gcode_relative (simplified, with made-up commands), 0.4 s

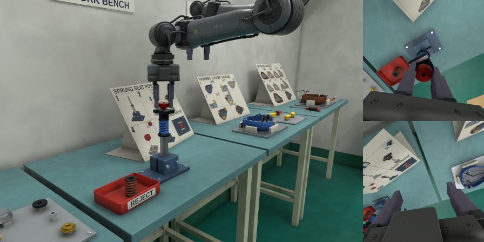R 571 -40 378, 0 0 -100, 0 -100 0, 94. L 292 351 234, 0 0 -100, -48 -88 0, 33. Base. Camera -397 822 376, 76 -60 -23, -62 -79 0

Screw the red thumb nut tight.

T2 G91 G1 X0.4 Y-0.3 Z-0.1 A0.0 B0.0 C-29.1 S19.9
